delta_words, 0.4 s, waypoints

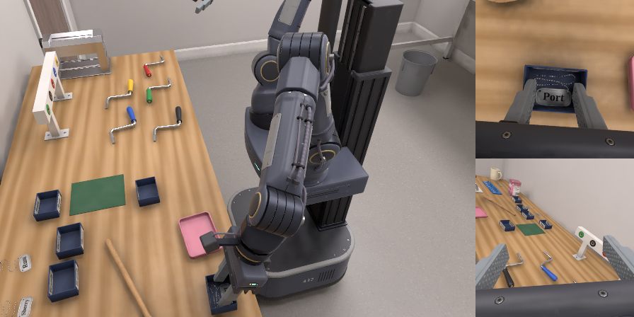R -169 396 1160, -42 11 -90, -85 -38 35, 110. L -26 662 359, -40 91 -9, -22 0 98, 42. Base. Camera 688, 0 67 74, 100 0 0

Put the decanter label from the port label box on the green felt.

R right 0 L right 1 down 4 tipaway 0 open 4 B500500500
